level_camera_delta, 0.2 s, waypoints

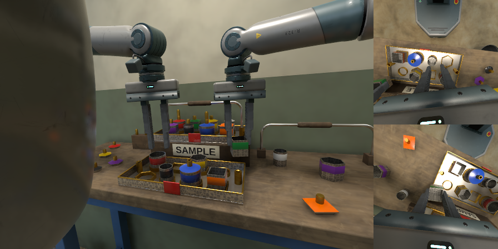R 139 154 483, 1 100 0, -100 1 8, 41. L -85 140 458, 1 100 0, -100 1 8, 31. Camera 256, -1 20 98, 100 6 0

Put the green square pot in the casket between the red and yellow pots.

R443480512500508500460 L433510528500500501500
